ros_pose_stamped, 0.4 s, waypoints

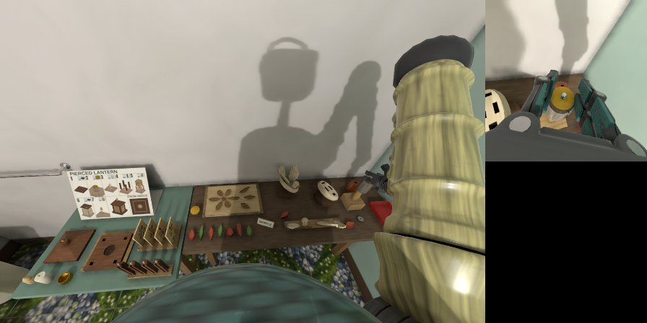R 637 -752 262, 74 -37 -57, -45 -89 -1, 40. Camera 133 -9 916, 72 -7 -69, -9 -100 0
pose: {position: {x: 0.6372, y: -0.7522, z: 0.2615}, orientation: {x: 0.861, y: -0.206, z: 0.453, w: 0.105}}
gripper: {position: 0.0400}

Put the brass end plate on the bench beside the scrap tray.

pose: {position: {x: 0.6368, y: -0.7521, z: 0.2818}, orientation: {x: 0.861, y: -0.206, z: 0.453, w: 0.105}}
gripper: {position: 0.0296}
